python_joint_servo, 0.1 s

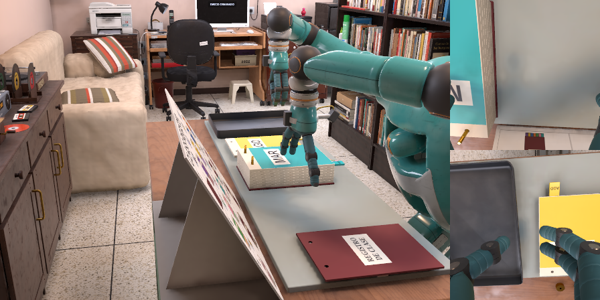R joints 119 101 -62 122 117 -103 -31, 392 -310 139, 0 0 -100, 10 99 0, 36, tips 0 -27 145, 12 26 147, -12 26 147. L joints 132 61 -84 100 -70 89 153, 499 105 87, -1 -1 -100, 9 100 -1, 126, tips 0 92 135, 12 -91 136, -12 -91 136. Torso joints 359. Base. Camera 932 1011 488, -26 -90 -34, -96 27 0
right.servo_j([2.082, 1.757, -1.087, 2.125, 2.034, -1.794, -0.538])
right.gripper.move(0.036)
right.move_thumb(0.000, -0.027, 0.145)
right.move_index(0.012, 0.026, 0.147)
right.move_middle(-0.012, 0.026, 0.147)
left.servo_j([2.304, 1.058, -1.458, 1.754, -1.224, 1.560, 2.667])
left.gripper.move(0.126)
left.move_thumb(0.000, 0.092, 0.135)
left.move_index(0.012, -0.091, 0.136)
left.move_middle(-0.012, -0.091, 0.136)
torso.move(0.359)
base.move(0.000, 0.000, 0.000)

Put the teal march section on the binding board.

right.servo_j([2.083, 1.757, -1.086, 2.124, 2.035, -1.795, -0.539])
right.gripper.move(0.035)
right.move_index(0.012, 0.025, 0.147)
right.move_middle(-0.012, 0.027, 0.147)
left.servo_j([2.339, 0.914, -1.461, 1.673, -1.214, 1.546, 2.735])
left.move_thumb(0.000, 0.091, 0.135)
left.move_index(0.012, -0.090, 0.136)
